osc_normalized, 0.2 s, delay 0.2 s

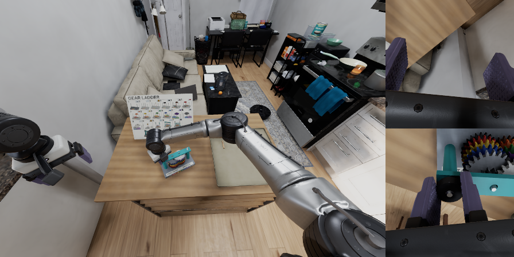R 559 -128 132, 0 0 -100, 2 -100 0, 27. L 585 137 376, 0 0 -100, 0 100 0, 94. Base. Head -40 50. Camera 219 -49 750, 49 -41 -77, -64 -77 0

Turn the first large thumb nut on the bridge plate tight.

[0.000, 0.002, -0.001, -0.001, 0.000, -0.582, 1.00, 0.000, 0.000, 0.000, 0.000, 0.000, 0.000, -1.00, 0.000, 0.000, 0.000, 0.000, 0.000]
